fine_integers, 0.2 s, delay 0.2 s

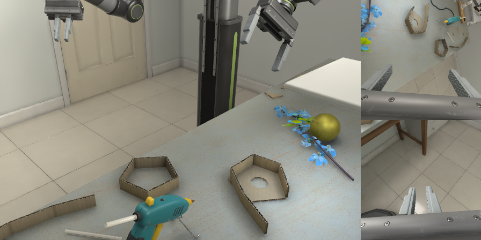R 469 -167 156, 50 48 -72, 72 -70 3, 20. L 267 436 192, 72 15 -68, 68 -36 64, 110. Camera 966 861 445, -62 -62 -48, -71 71 0
46899,-16719,15556,-24714,-10582,-10098,1964,26709,43586,19230,21087,15406,10306,11000

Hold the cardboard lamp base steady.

46066,-17648,15113,-24794,-9892,-10284,1964,27523,44104,18705,18088,18295,9055,9700
